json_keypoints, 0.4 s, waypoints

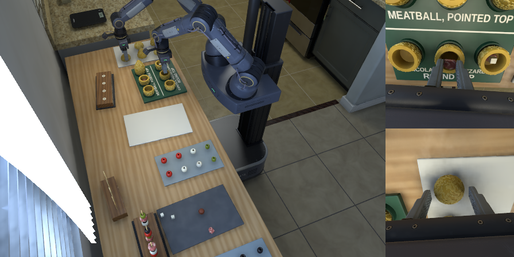R 552 -384 44, 0 0 -100, 0 -100 0, 66. L 387 -136 77, 0 0 -100, -6 -100 0, 22. Base. Camera 718 1142 1191, -23 -59 -78, -93 36 0
{"right": {"points": [551.9, -383.9, 163.8, 551.7, -340.7, 43.8, 551.3, -427.1, 43.8]}, "left": {"points": [387.8, -136.5, 196.6, 386.2, -156.8, 76.6, 388.7, -115.2, 76.7]}, "base": [0.0, 0.0, 0.000]}

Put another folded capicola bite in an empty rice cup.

{"right": {"points": [551.4, -382.9, 147.6, 551.5, -339.7, 27.6, 551.1, -426.2, 27.6]}, "left": {"points": [387.3, -135.8, 184.9, 385.8, -155.4, 64.8, 388.2, -115.0, 65.0]}, "base": [0.0, 0.3, 0.000]}
